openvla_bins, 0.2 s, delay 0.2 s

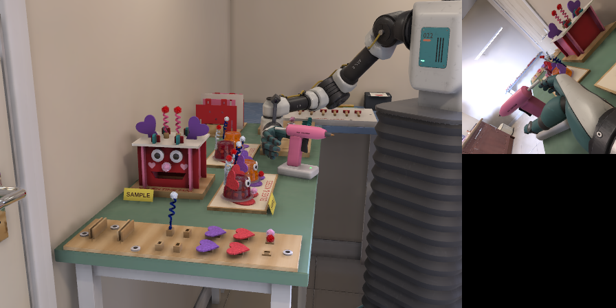R 169 -33 1415, 61 28 -75, -79 13 -59, 92, tips 15 -7 124, 21 99 125, 4 100 125, -13 101 122, -27 97 106. Base. Camera 434, 0 -96 -27

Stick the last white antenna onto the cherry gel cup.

140 133 114 128 128 128 178 128 138 129 128 123 129 128 125 128 128 126 128 128 128 128 128 128 128
